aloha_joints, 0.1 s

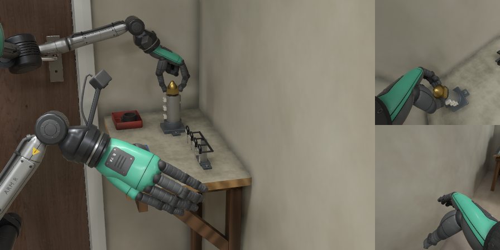R joints 7 23 4 141 11 -82 89, 493 -243 248, 65 50 -57, 58 -81 -6, 96, tips 15 -12 123, 21 106 124, 4 106 125, -13 107 122, -28 104 102. L joints 30 63 -6 75 63 -64 -4, 541 569 139, 1 0 -100, -99 -13 -1, 32, tips 15 -24 124, 23 -71 125, 6 -71 125, -10 -43 56, -22 -42 51. Torso joints 270. Base. Camera 432 -1109 692, 9 92 -37, 100 -9 0
[0.517, 1.105, -0.099, 1.306, 1.099, -1.119, -0.069, 0.33, 0.015, -0.024, 0.124, 0.023, -0.071, 0.125, 0.006, -0.071, 0.125, -0.010, -0.043, 0.056, -0.022, -0.042, 0.051, 0.129, 0.404, 0.071, 2.457, 0.185, -1.434, 1.552, 1.00, 0.015, -0.012, 0.123, 0.021, 0.106, 0.124, 0.004, 0.106, 0.125, -0.013, 0.107, 0.122, -0.028, 0.104, 0.102, 0.270, 0.000, 0.000, 0.000]

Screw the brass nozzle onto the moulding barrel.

[0.541, 1.098, -0.114, 1.290, 1.093, -1.131, -0.076, 0.19, 0.016, -0.031, 0.122, 0.023, -0.067, 0.124, 0.006, -0.067, 0.124, -0.010, -0.043, 0.056, -0.021, -0.042, 0.051, 0.130, 0.404, 0.070, 2.457, 0.184, -1.434, 1.553, 1.00, 0.015, -0.012, 0.123, 0.021, 0.106, 0.124, 0.004, 0.106, 0.125, -0.013, 0.107, 0.122, -0.028, 0.104, 0.102, 0.270, 0.000, 0.000, 0.000]
